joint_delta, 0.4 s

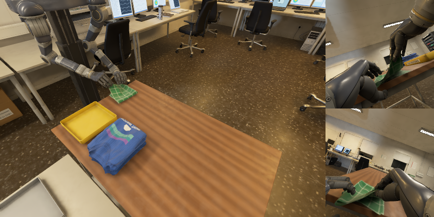R joints 12 -31 -29 105 14 5 -11, 413 -26 873, 65 34 -68, 74 -5 67, 0, tips 15 39 126, 22 50 126, 4 50 126, -12 45 121, -28 49 109. L joints 27 -30 -18 83 132 -50 -138, 391 57 814, 75 -44 -50, -54 4 -84, 48, tips 15 -15 124, 21 -78 125, 4 -79 125, -13 -79 122, -28 -81 109. Torso joints 607. Base. Camera 1293 -529 1514, -46 57 -68, 77 64 1

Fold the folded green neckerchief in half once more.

Rt502524491i498489495m501494497r500500500 L527533469459521480473498t500499500i500500500m500501500l500500500 B500500500
